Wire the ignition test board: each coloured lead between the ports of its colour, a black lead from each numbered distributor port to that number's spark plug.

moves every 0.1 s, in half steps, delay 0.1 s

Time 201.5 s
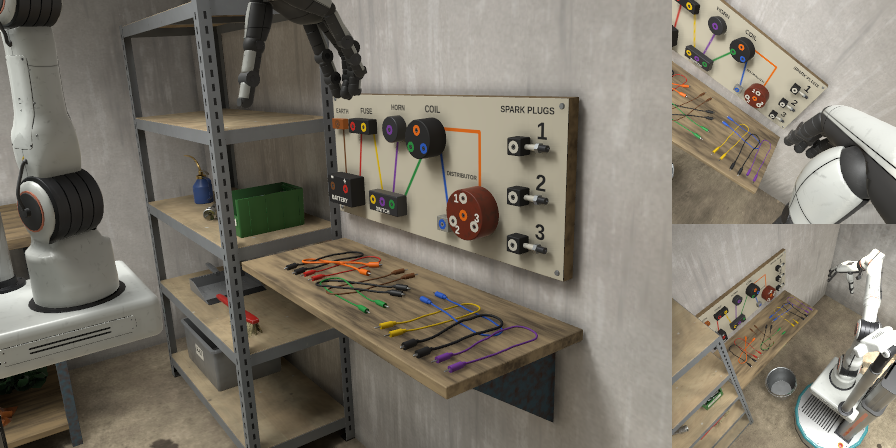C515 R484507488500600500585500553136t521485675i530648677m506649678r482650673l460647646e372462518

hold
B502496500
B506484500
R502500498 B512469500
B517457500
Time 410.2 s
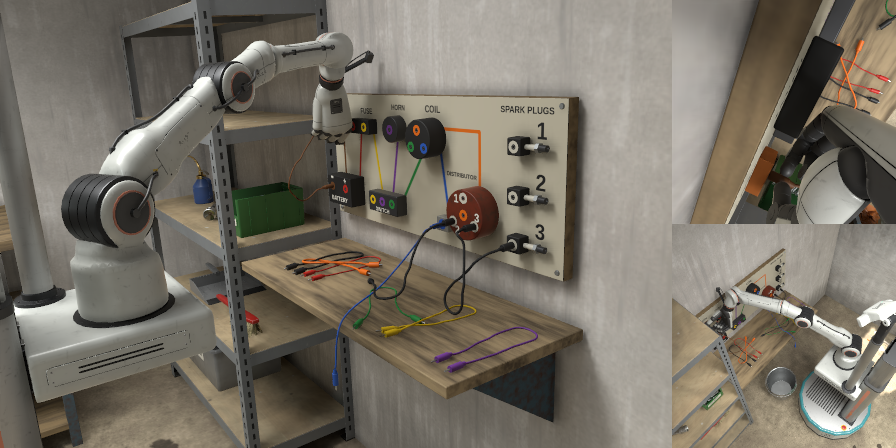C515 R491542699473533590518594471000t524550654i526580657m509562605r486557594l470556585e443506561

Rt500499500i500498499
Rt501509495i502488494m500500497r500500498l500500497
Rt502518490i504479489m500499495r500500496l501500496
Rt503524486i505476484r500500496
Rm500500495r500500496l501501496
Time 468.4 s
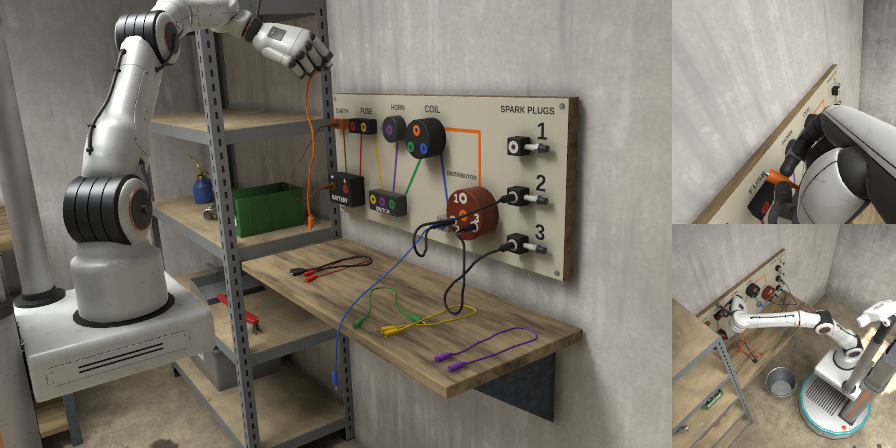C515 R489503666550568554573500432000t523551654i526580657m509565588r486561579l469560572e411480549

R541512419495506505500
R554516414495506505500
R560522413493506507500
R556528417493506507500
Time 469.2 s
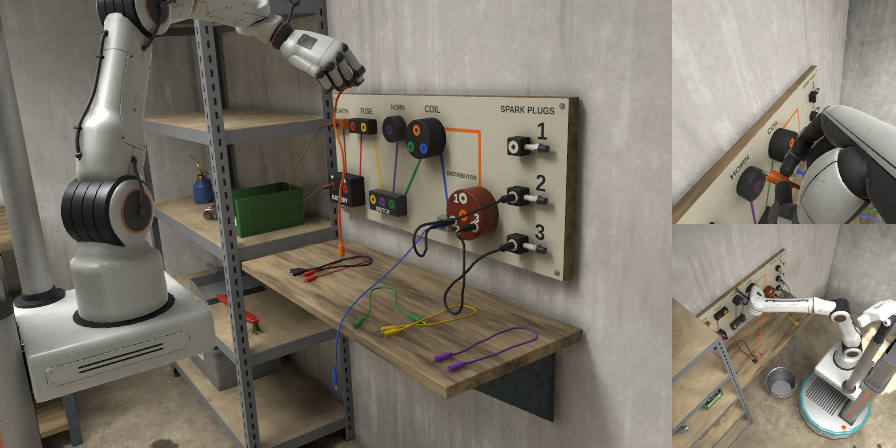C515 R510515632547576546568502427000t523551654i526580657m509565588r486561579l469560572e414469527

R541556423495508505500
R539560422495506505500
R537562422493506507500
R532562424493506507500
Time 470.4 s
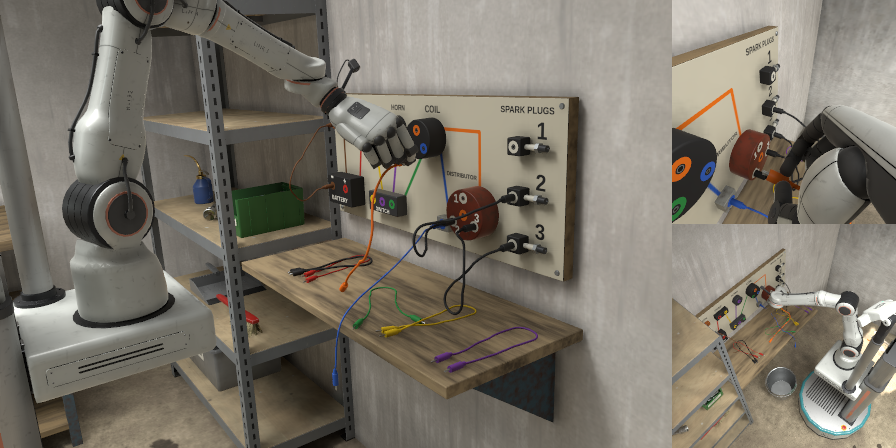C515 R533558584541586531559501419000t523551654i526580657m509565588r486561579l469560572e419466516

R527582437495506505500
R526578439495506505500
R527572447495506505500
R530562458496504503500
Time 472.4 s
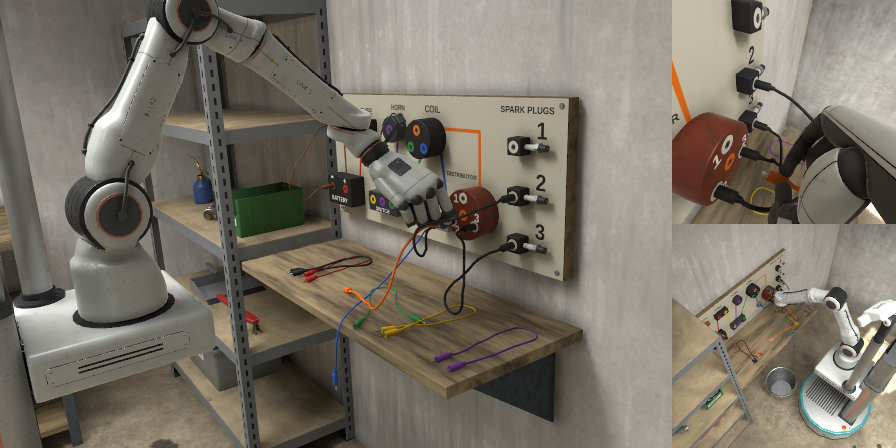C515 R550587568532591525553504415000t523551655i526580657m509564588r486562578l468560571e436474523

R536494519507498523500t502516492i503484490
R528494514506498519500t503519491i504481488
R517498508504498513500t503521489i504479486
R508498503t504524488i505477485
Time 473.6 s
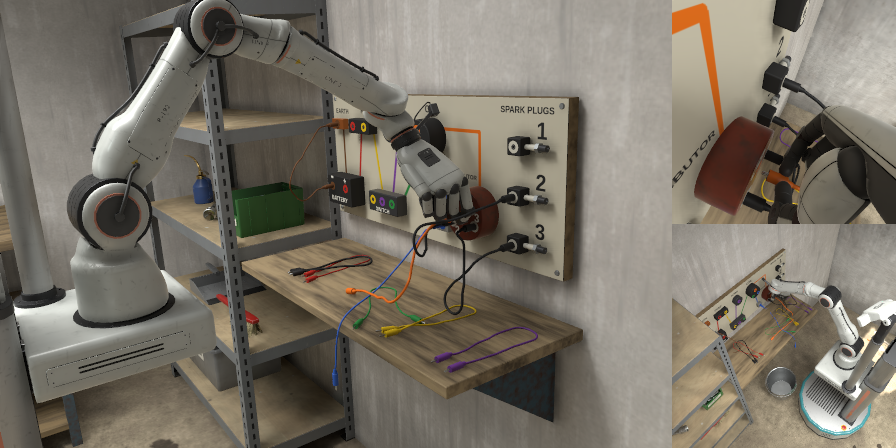C515 R556586573516594529552517417000t523551654i527579657m509564587r486562578l468560571e445480525

hold
R501500496497504504500
R501500496497506508500
R498500498497506508500t503514494i502486492m500500501l501499501
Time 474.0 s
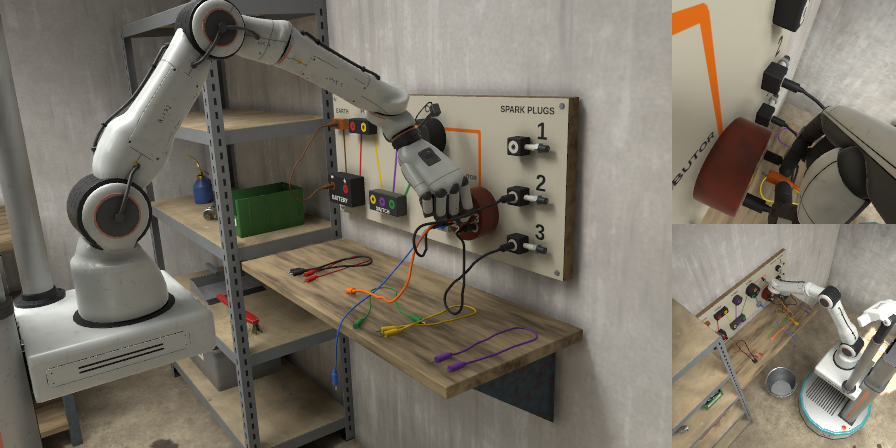C515 R557586572515595528550517415000t523551654i527579657m509564588r486562579l468560571e446480526

R499500496497504506500t503513494i502487492
Rt502512495
hold
R498498498i501487493
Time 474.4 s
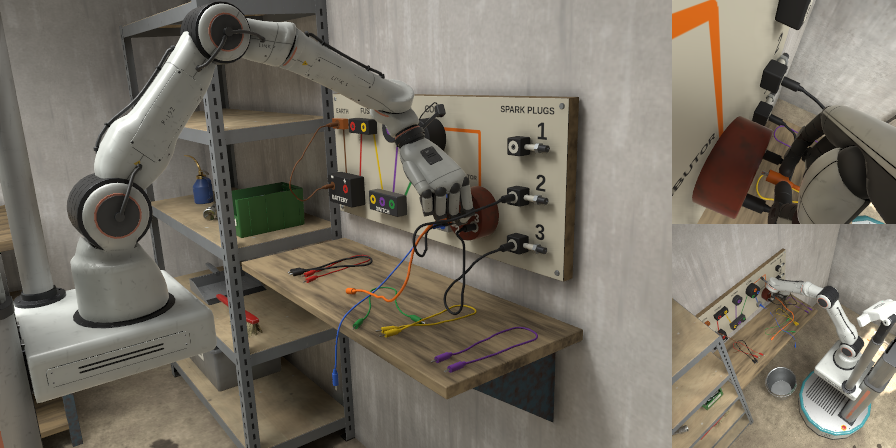C515 R556586572512596526548517414000t523551654i527579657m509564589r486562579l469559572e448482527

R498498498500502500500
hold
R499500496500500500500
hold
hold
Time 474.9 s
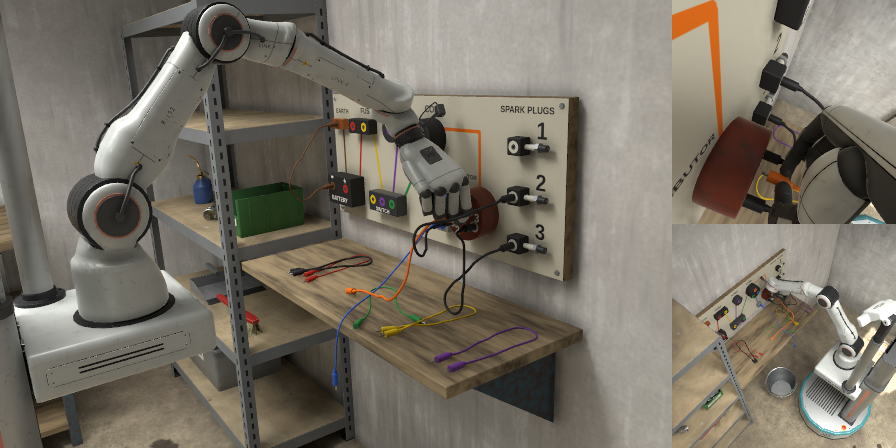C515 R556586572512596526547517414000t523550655i526580657m509564589r486562579l469559572e448482527

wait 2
R500498498
R502494502
R503494504
R504496503
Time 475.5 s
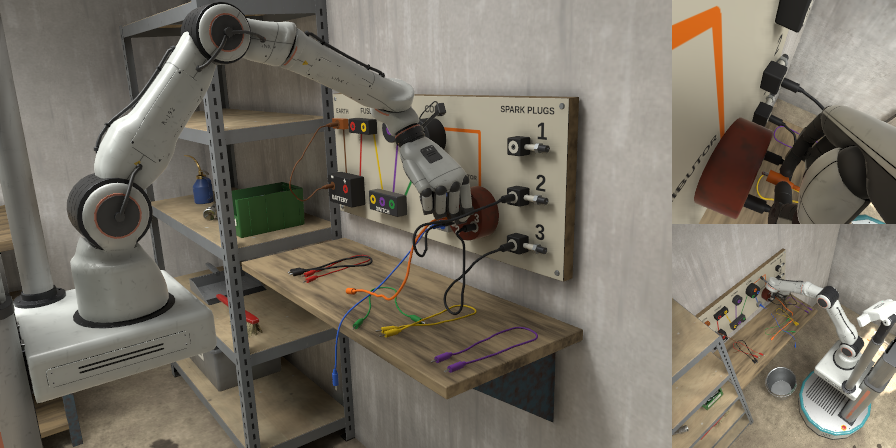C515 R557585573512596526547517414000t523550655i526580657m509564589r486562579l469559572e448482527

R504500501
R504500499
R504500499
R502498498
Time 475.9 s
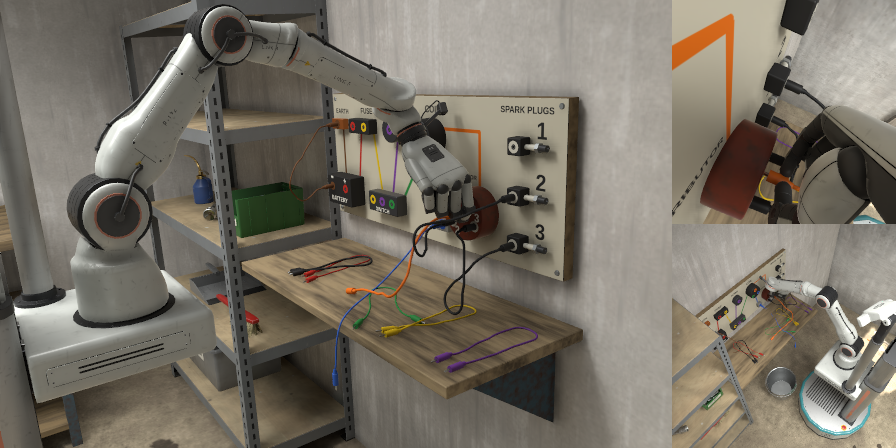C515 R558585574512596526547517414000t523550655i526580657m509564589r486562579l469559572e449483528

R502498500
R504498501
R506500501t502515494i503485491
R506500501t503517492i504482489
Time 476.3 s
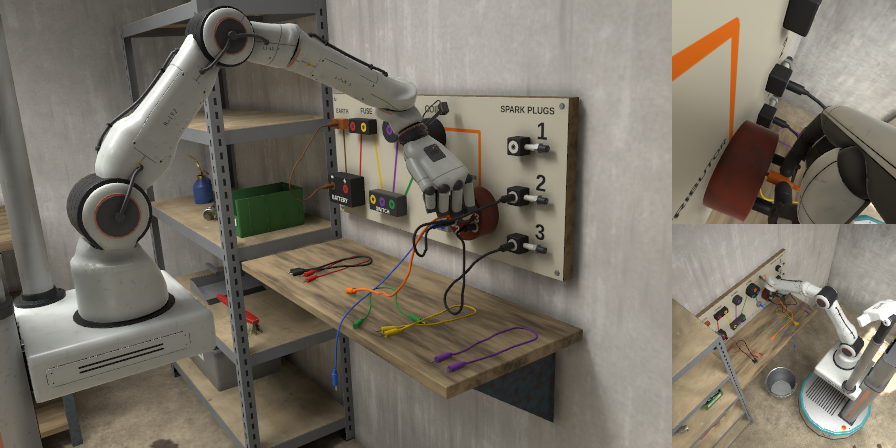C515 R558585574512596526547517414000t523551655i526580657m509564589r486562579l469559572e449484528

Rt504520490i504480487
R504498501t505522488i505478485
Rt505525487i505476483
Rt505525486i505474482
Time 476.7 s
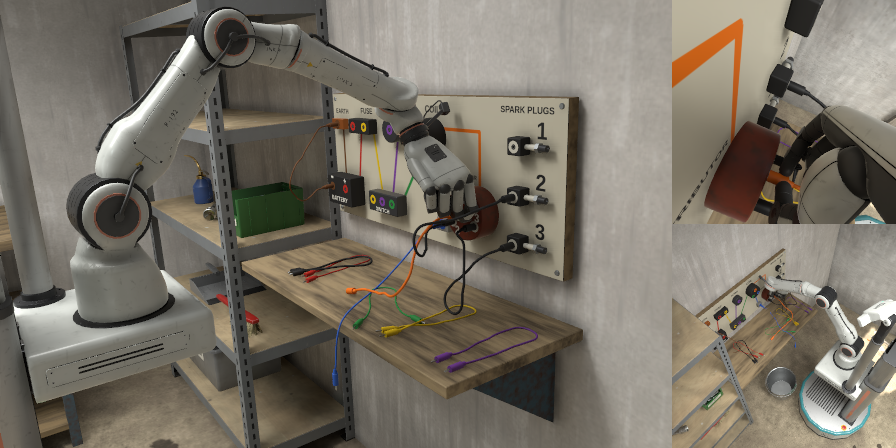C515 R559585574512596526547517414000t523551654i526580657m509564589r486562579l469559572e450484529

hold
hold
hold
hold
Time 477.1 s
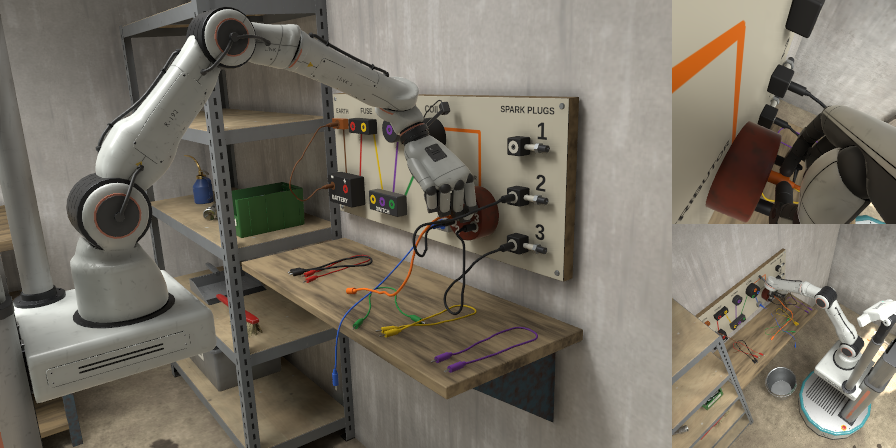C515 R559585574512596526547517414000t522551654i526580657m509564589r486562579l469559572e450484529

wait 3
R500498500500502500500
R500498500500504500500
R504500503500506500500
R507500505
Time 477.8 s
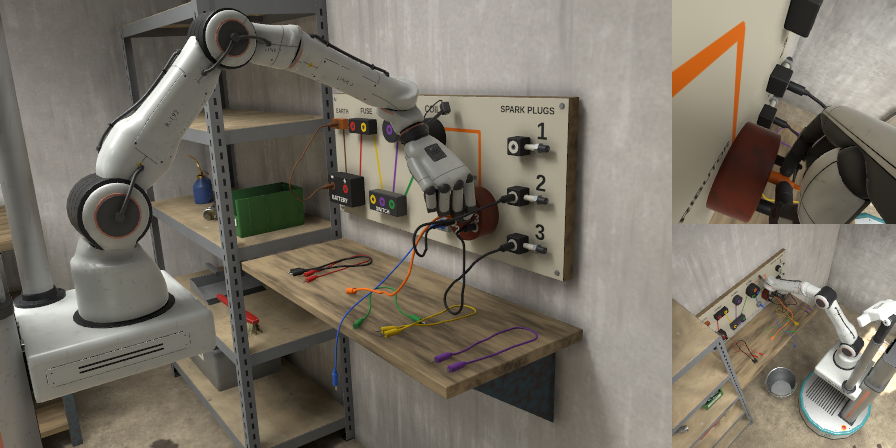C515 R559585575513596525545517412000t522551654i526580657m509564589r486562579l469559572e450485529

R511498506500502500500
R515498506
R515498508
R513498508
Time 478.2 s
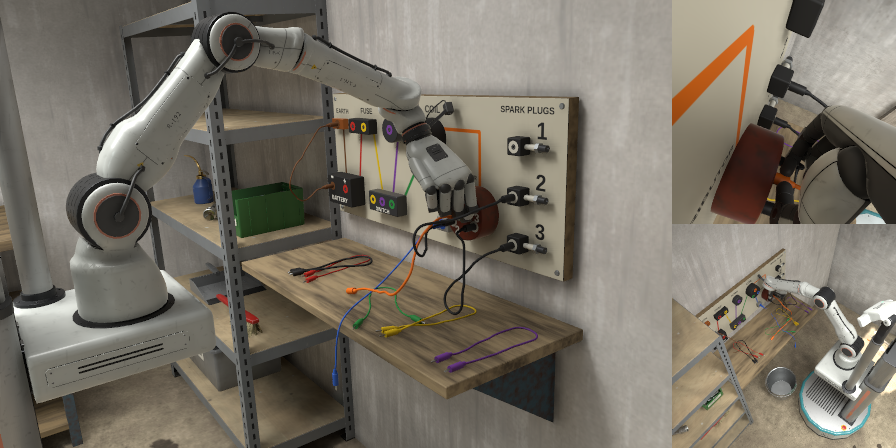C515 R560586575513596525543517412000t521551654i526580657m509564589r486562579l469559572e451486530

R513496508t507525486i506475483
hold
hold
R506496503t506519491i504480488
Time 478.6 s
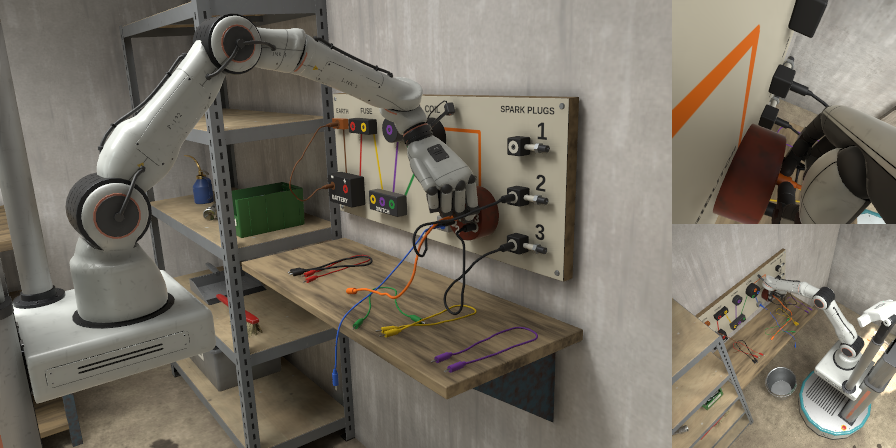C515 R561586575513596525543517412000t519552654i526580658m509564589r486562579l469559572e452487530

R504498501t502507497i501493496
R502500498t500499500i500501500
R500500498t500498500
R499502496t500498500i500502500
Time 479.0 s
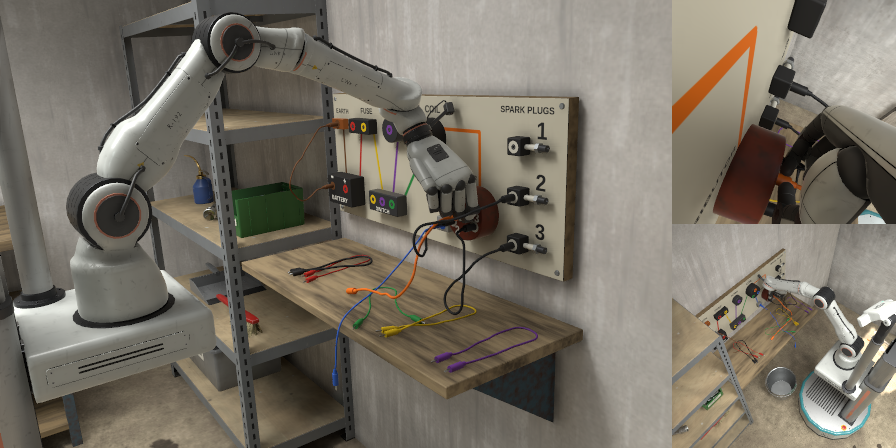C515 R561586575513596525544517412000t519551654i526581658m509564589r486562579l469559572e452486530

Rt500497500i499502500
R498502498t501494500i499507499m500499503r500499502l500499502
R497498496t503489502i499510499m500499508
R487484490t504493501i499507499m500499508r500497508l500499506
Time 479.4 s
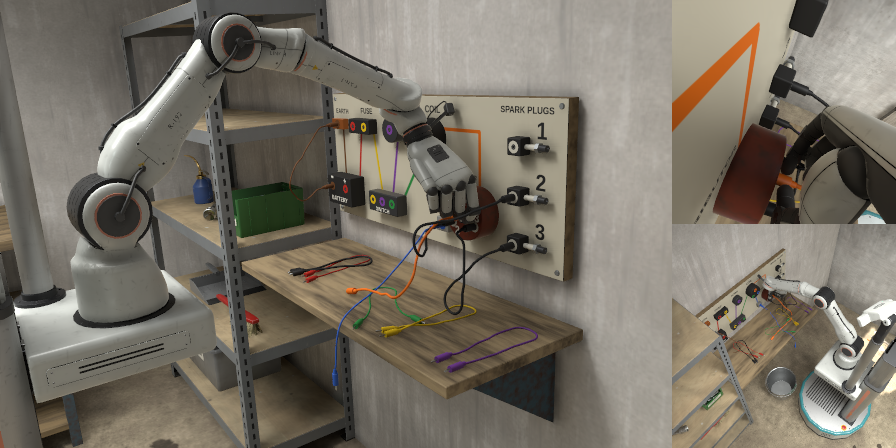C515 R561586576513596525544517412007t520547654i525586657m509564590r486561580l468559573e452486530

R474468484t504498500i500503500m500500509r500498505l502496506
R459462488500492500500m500499508r500497509l502498508
R448466497500482502500i500499500m500500503r500499507l501499505
R451478506502472502500m500500503r500499507l501500505
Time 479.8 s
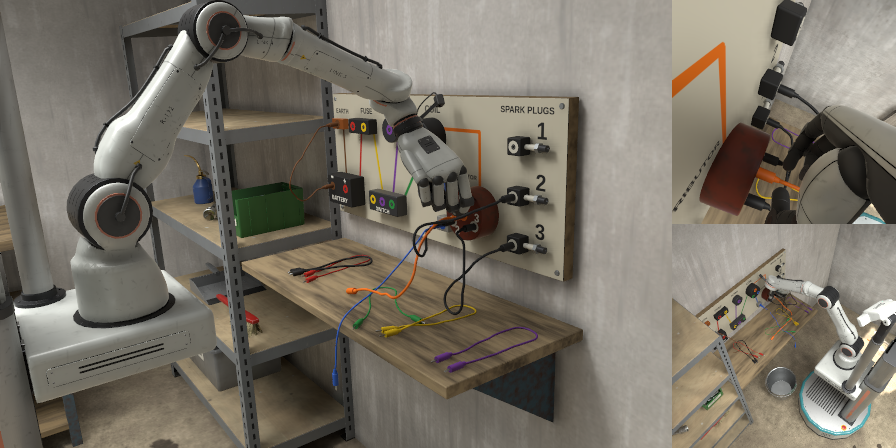C515 R554580574512596526548517414013t524542654i525591657m509562602r486558589l470555580e446481527

R458490513502466502500m500500503r500500503
R459496517502464500500m500500503r500500502
R457496520504462501500m500500502l500500501
R455496522504462499500m500500501
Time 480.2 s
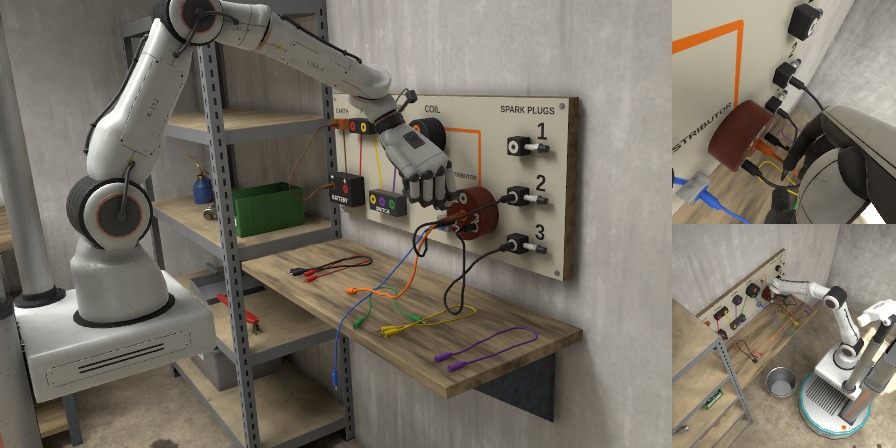C515 R544578577505596529568518429013t524543654i524591657m509562604r486557594l470555584e437474522

R453496522502462498500
R450496524503462496500m500500501
R452496524505464495500
R450496524505464495500
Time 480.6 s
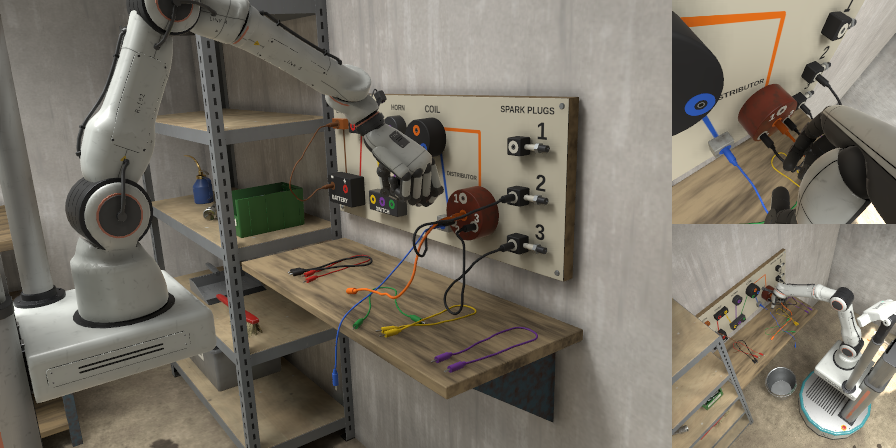C515 R534577583498595531586517452013t524543654i524591657m509562605r486557594l470555585e429470518

R450496524503464494500
R450498524503462492500
R451502522503462492500
R453510518503462492500
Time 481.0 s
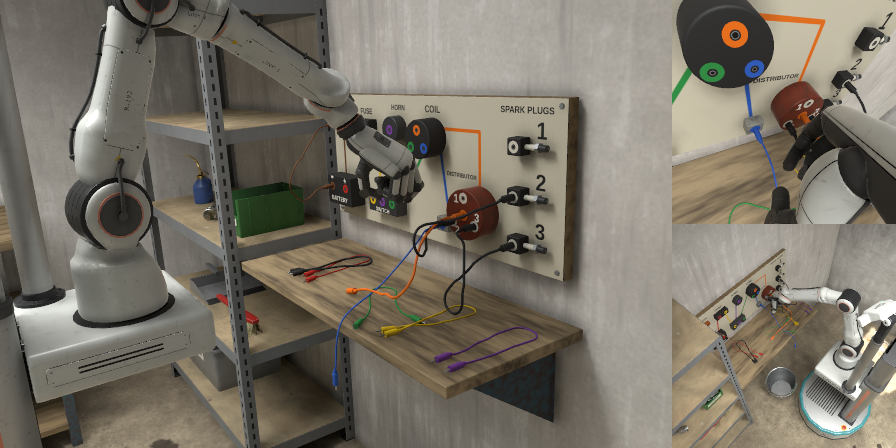C515 R523577589495595531597513477013t524543654i524591657m509562605r486557594l470555585e422466513

R458520513503464490500
R463540505501464492500
R468560498499464492500
R473576492499464492500
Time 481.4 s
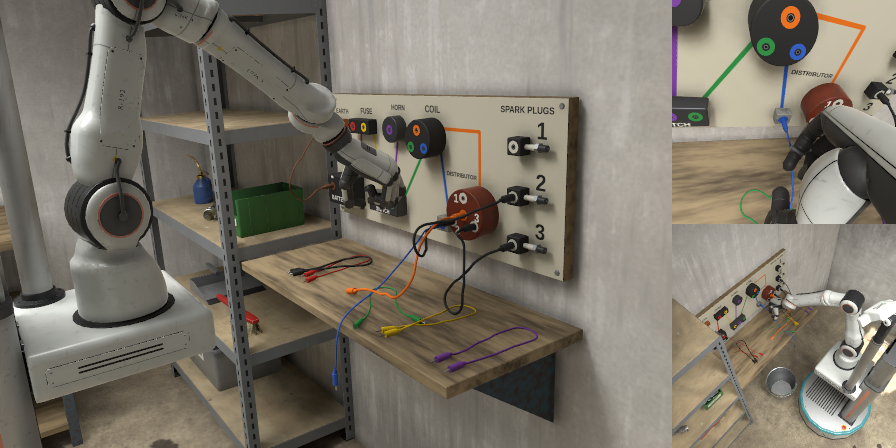C515 R514583592493595529600506505013t524543654i524591657m509562605r486557594l470555585e418465510

R475580489499466492500
R483558490499476494500
R489534492499486496500
R493518493500492498500
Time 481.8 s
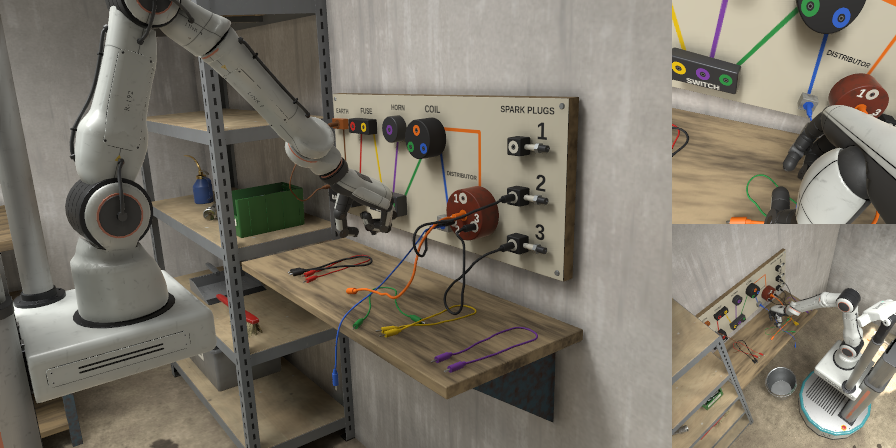C515 R510597591493596526596500526013t524543654i524591657m509562605r486557594l470555585e422466513

R493520493500492498500
R497518492500492498500
R497518492499494496500
R495518493499494496500
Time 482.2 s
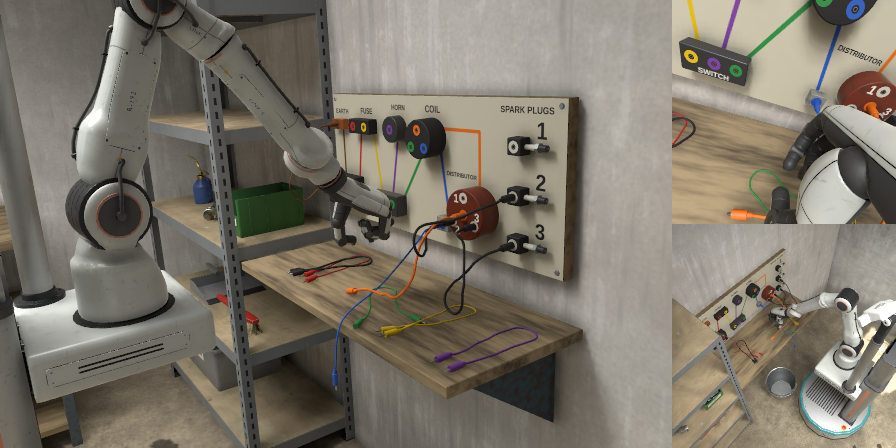C515 R508602590493597525595499532013t524543654i524591657m509562605r486557594l470555585e424467514

R495518495499494496500
R495520493499492496500
R487544492499482492500
R479572491498474488500
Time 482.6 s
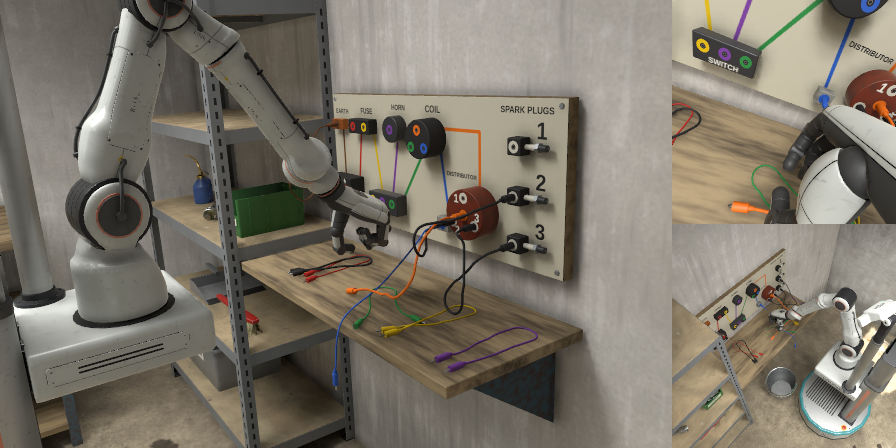C515 R507607590495597523592496539013t524543654i524591657m509562605r486557594l470555585e426468515

R479582493496472487500
R486570498495474489500
R492558503497484494500
R496550503498494498500
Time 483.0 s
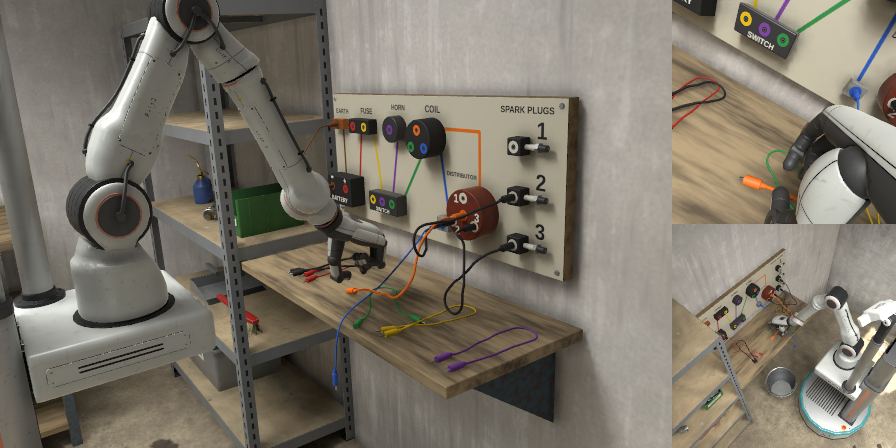C515 R503623589499598519582490556013t524543654i524591657m509562605r486557594l470555585e436474521

R498530502
hold
hold
hold
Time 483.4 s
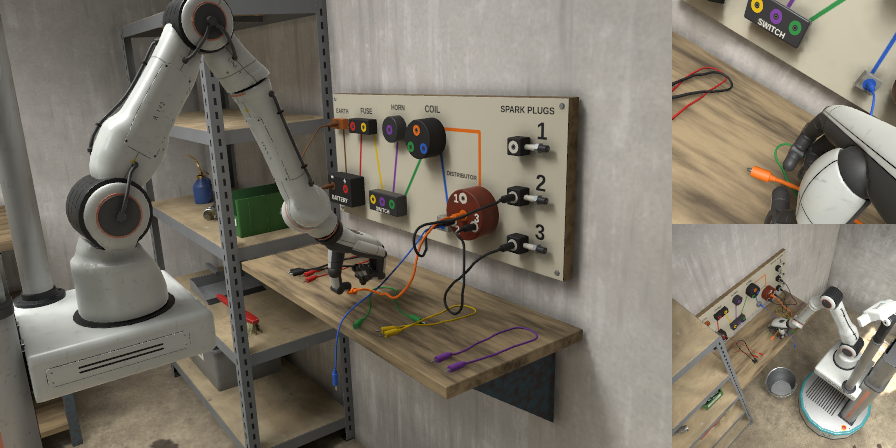C515 R503628590499598518582490557013t524543654i524591657m509562605r486557594l470555585e441477525

hold
R499504508500500498500
R496510518498500498500
R495514524498502498500
R495514522498502498500
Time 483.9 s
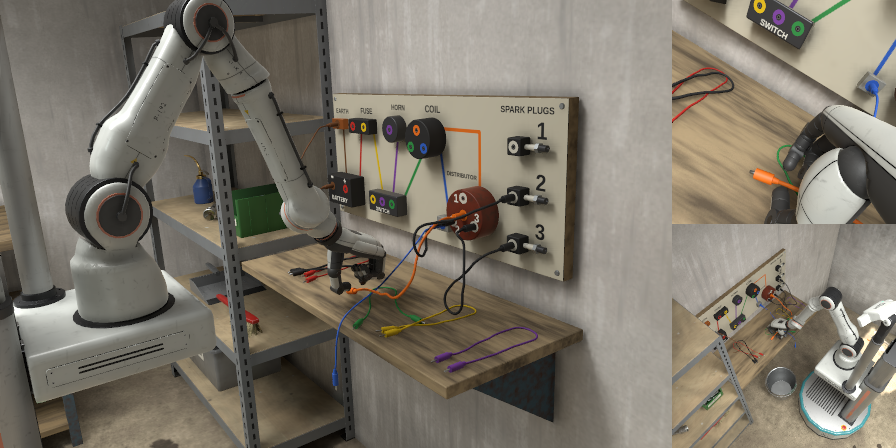C515 R503629592500598518582490557013t524543654i524591657m509562605r486557594l470555585e441478527

R496516514
R497518506
R500516502
R500512500
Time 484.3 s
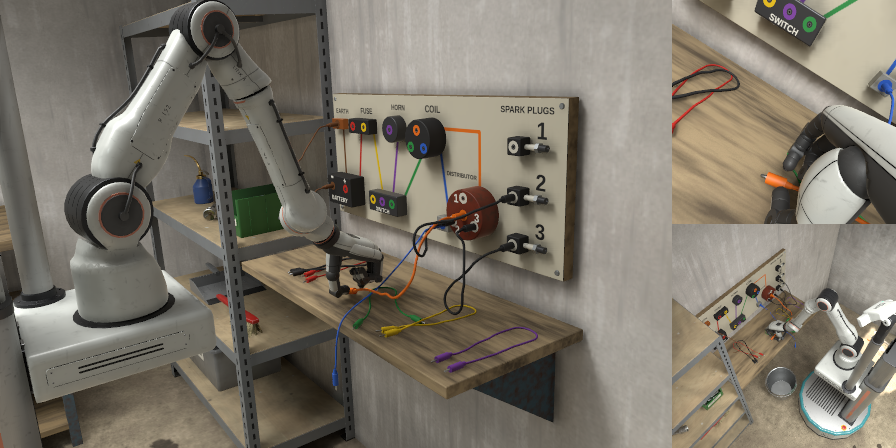C515 R502633596501599517582490556013t524543654i524591657m509562605r486557594l470555585e443481531

hold
hold
hold
hold
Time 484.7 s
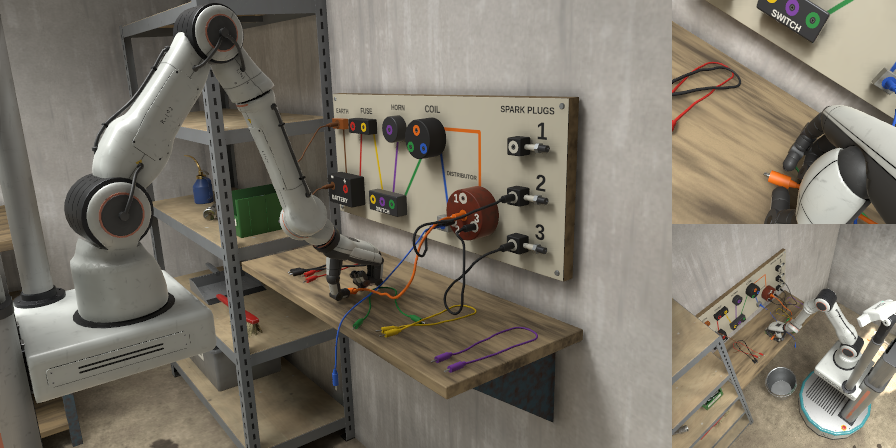C515 R502635596501599517582490556013t524543654i524591657m509562605r486557594l470555585e444482532

Rt500502501i500497500
Rt500504500i501495500
Rt500504500i501495500
Rt500504500i501494500
Ri500495500
Rt500502500i500495500
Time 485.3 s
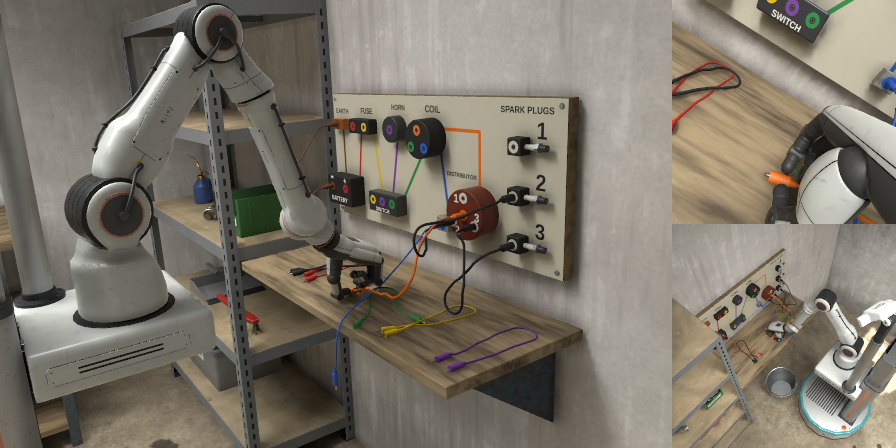C515 R502635596501599517582490556006t524547655i525586657m509562605r486557594l470555585e444482532

Rt500503500i500494500
Rt500499499i500499499
Rt501508495i502491494m500500498r500500498l501500498
Rt502518490i504482488m500499495r500500496l501501496
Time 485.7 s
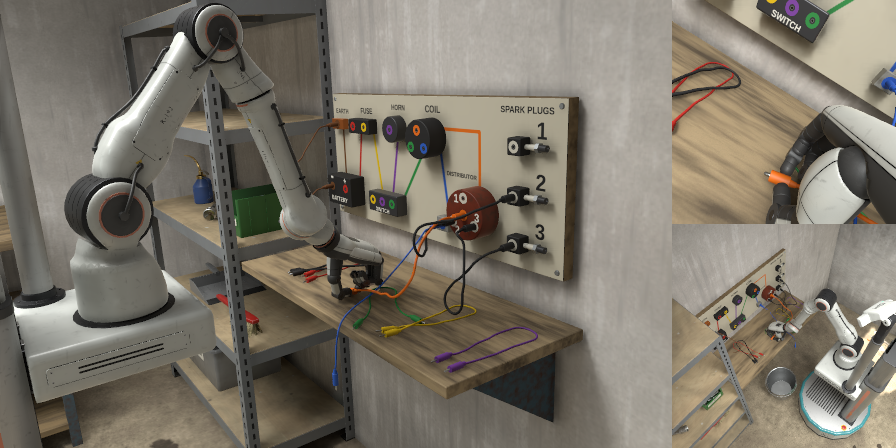C515 R502634596501599517582490556002t524548655i525582658m509562605r486557594l470555585e444482532

Rt503525487i505477485r500500496
Ri504479487m500500495r500500496l501501496
Rt504524489i504478487m500500495r500500496l501501496
Rr500500496
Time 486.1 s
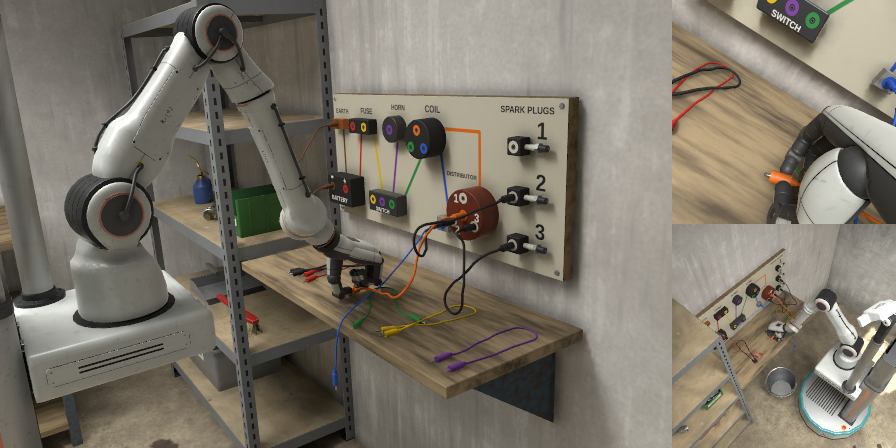C515 R502635596501599517582490556000t524550653i527580655m509561600r486557590l470556581e444482532

Rm500500496r500501496l500501497
Ri505477486m500500496r500501496l500501497
hold
Rm500500496r499501496l500501497
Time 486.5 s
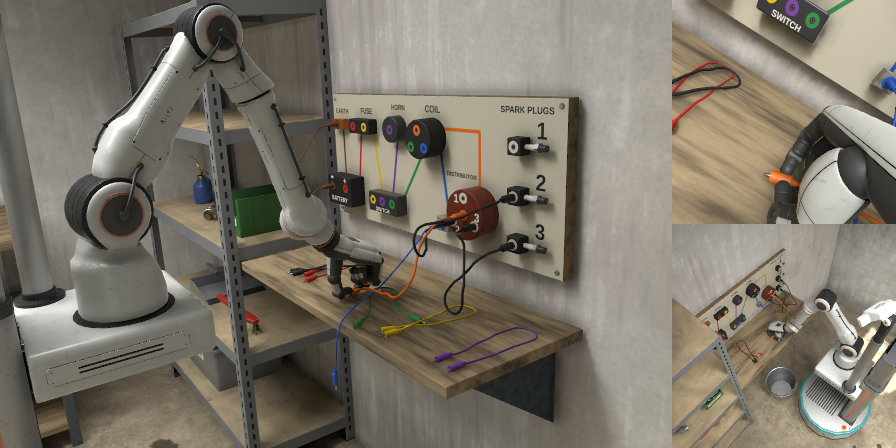C515 R502635596501599517582490556000t524551653i526580656m509562594r486558585l470558576e444482532

hold
R500496498m500501497r499501497l500501498
R500478498
R499456496m500502499r500502498
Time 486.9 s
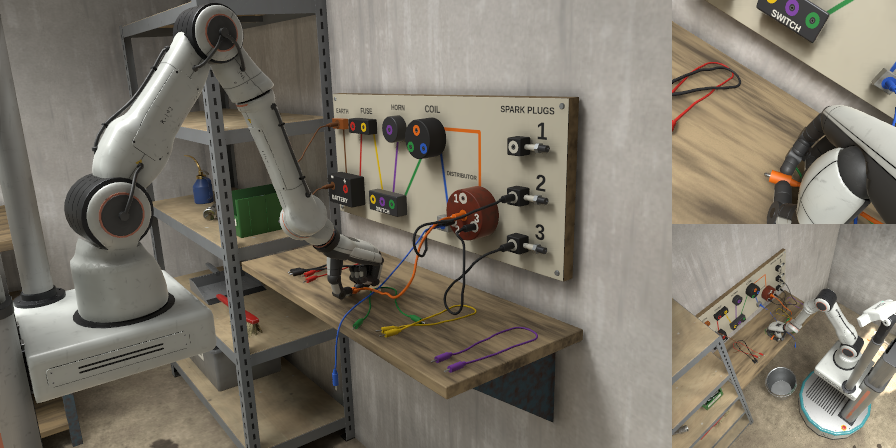C515 R502634596501599517582490556000t524551653i526580656m509562590r486559581l469559573e444482532

R499438494504506503500
R499428494509514507500
R495414491510520513500
R491410489508524519500
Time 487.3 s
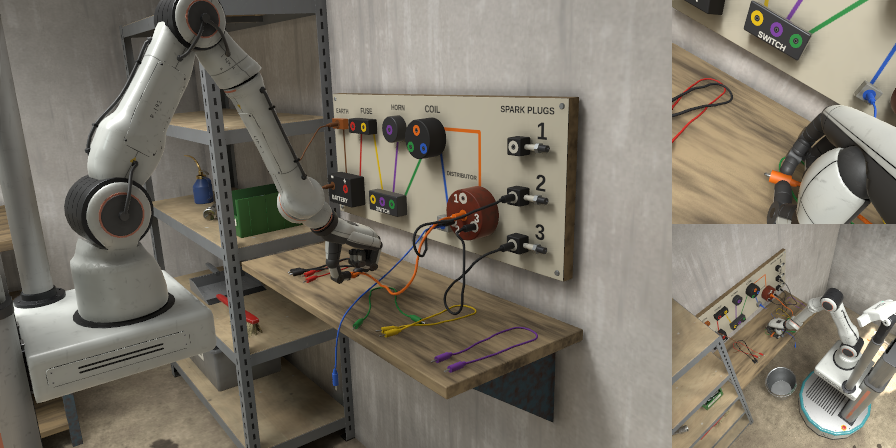C515 R502622596500598520585490552000t524551653i526580656m509564589r486560580l469559573e436475526

R493434491506520517500
R495466493503510510500
R497482496499506506500
R499480496499504504500
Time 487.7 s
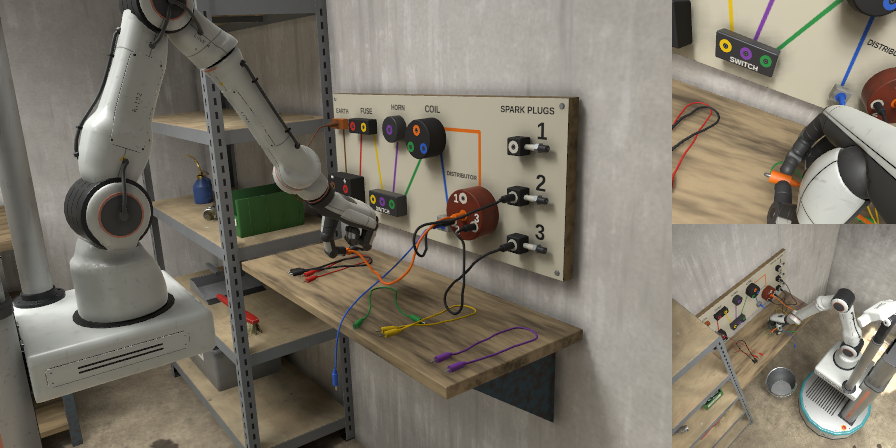C515 R500609594492597525592497540000t524551653i526580656m509564589r486560580l469559573e426469518

R497480494501504504500
R499480492501506504500
R499480492
R499480494502504502500
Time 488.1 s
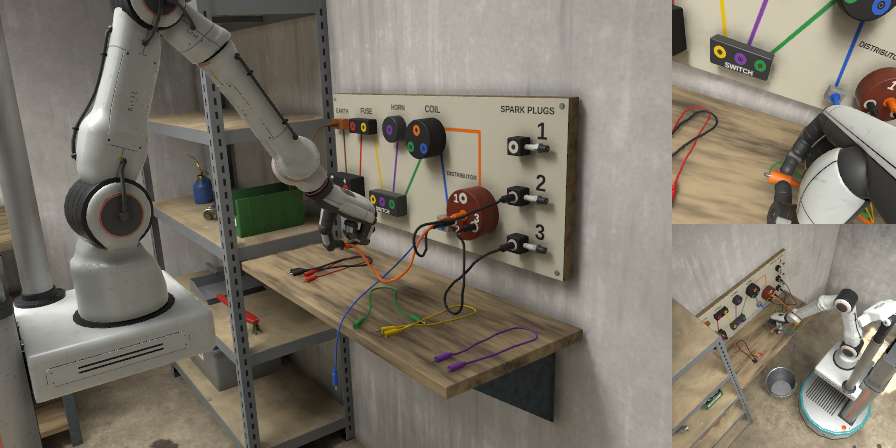C515 R499604594490596526594500535000t524551653i526580656m509564589r486560580l469559573e422467515

R499480494501506504500
R497480494501506506500
R497470492501508506500
R494440487501518508500
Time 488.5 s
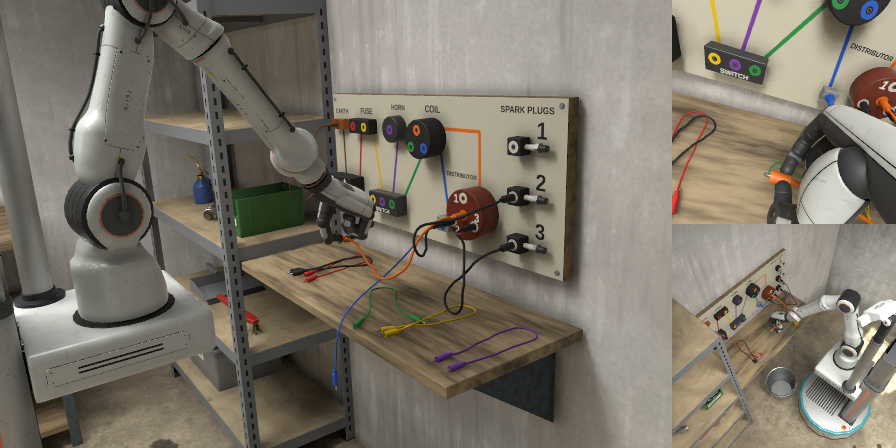C515 R498600594489596527595503531000t524551653i526580656m509564589r486560580l469559573e419465512

R490412483503528510500
R489392476503536510500
R491392477503538510500
R499404480503538510500
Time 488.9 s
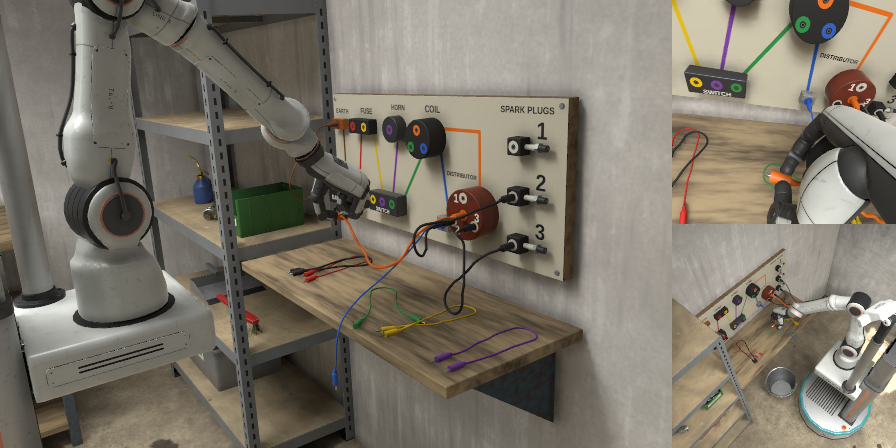C515 R496584591488594532599508514000t524551653i526580656m509564589r486560580l469559573e408463504

R505408478503538508500
R507414477503536506500
R509418477503536504500
R509422479504538503500
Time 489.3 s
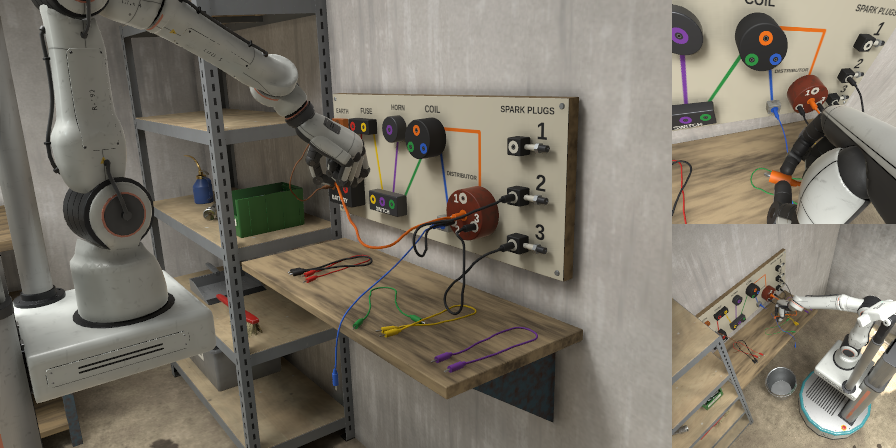C515 R497564587493592538598514486000t524551653i526580656m509564589r486560580l469559573e399462495

R511424481504538501500
R516434488502538502500
R523448497501538504500
R533466510499538504500
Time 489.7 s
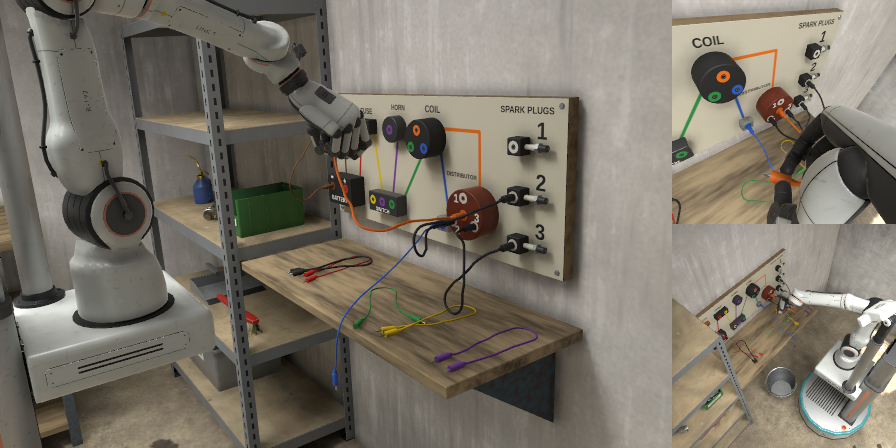C515 R500548584503591542590516459000t524551653i526580656m509564589r486560580l469559573e396462492

R542480518497538504500
R549490527498538502500
R552496531498538500500
R550500531500538500500
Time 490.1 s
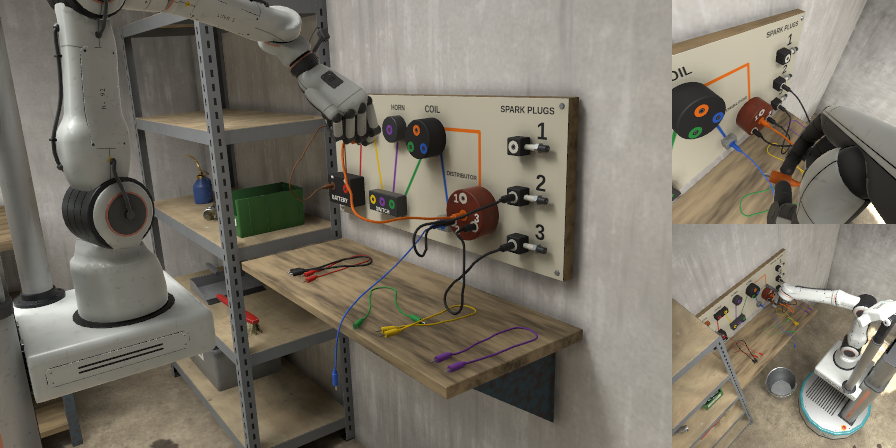C515 R510542589513591538572518432000t524551653i526580656m509564589r486560580l469559573e409463506

R546502530500538498500
R541502526501534494500
R539500525503528494500
R540500521503516496500
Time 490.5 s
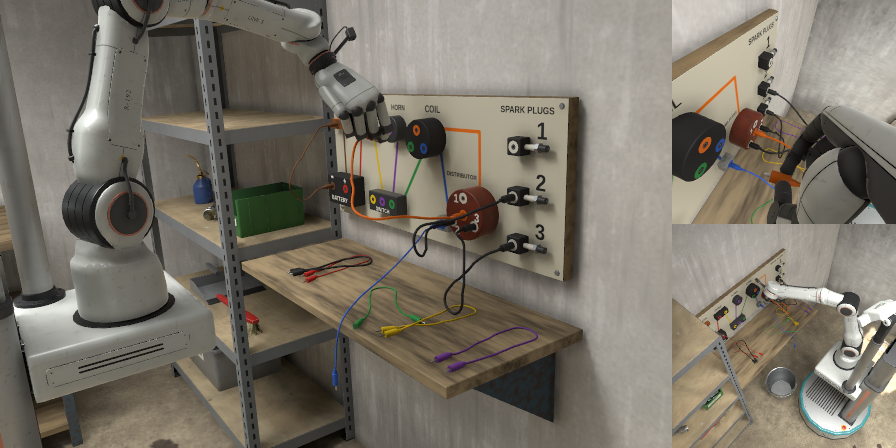C515 R519543595523591534553517417000t524551653i526580656m509564589r486560580l469559573e418466517

R538500519
R525500509
hold
R499498496502500498500
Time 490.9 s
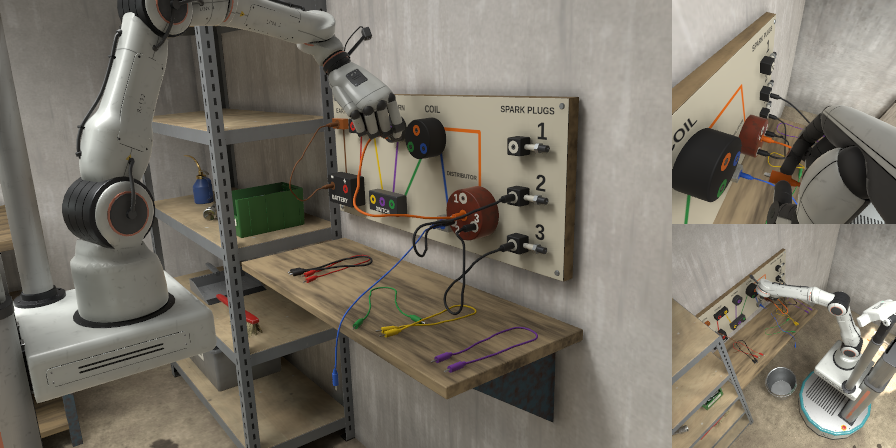C515 R527543600527591532547517413000t524551653i526580656m509564589r486560580l469559573e424470524

hold
hold
R515498508
R532498518500500502500
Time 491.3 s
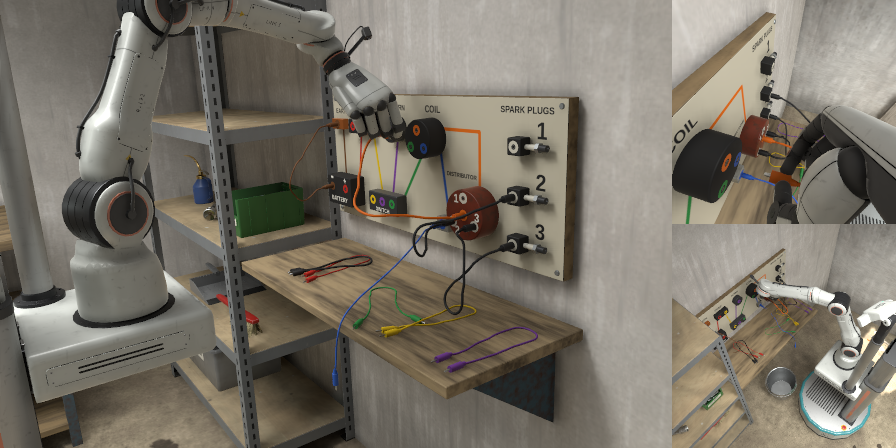C515 R527543600527590533547517414000t524551653i526580656m509564589r486560580l469559573e424470524

R539500523497500504500
R536500521
R524498513500500502500
R515498506
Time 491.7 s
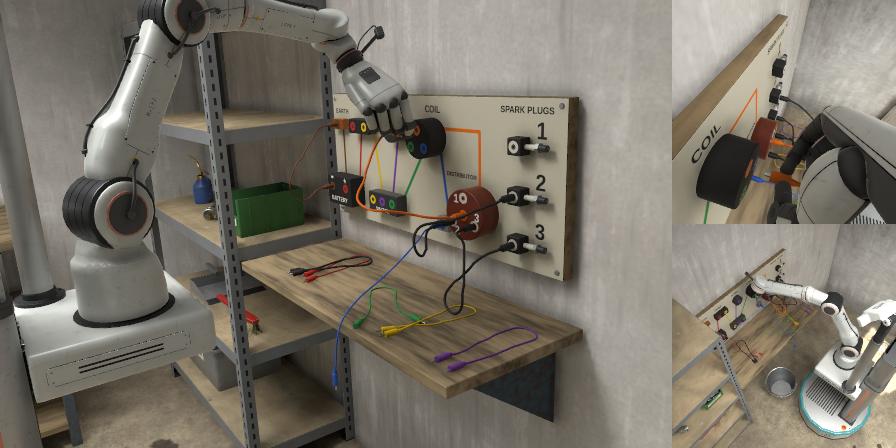C515 R535542605526591532547517413000t524551653i526580656m509564589r486560580l469559573e430475531

R508498501
hold
hold
hold
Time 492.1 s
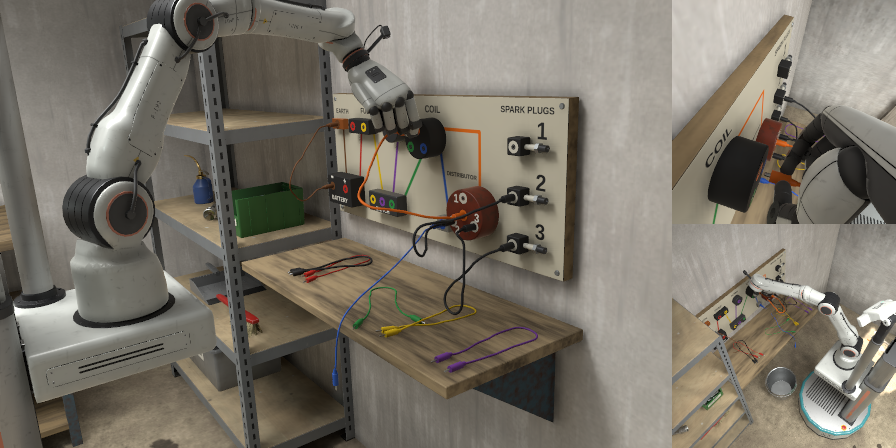C515 R537542606525592532547517413000t524551653i526580656m509564589r486560580l469559573e433476533

hold
hold
R502498498
R506498501
R508498501
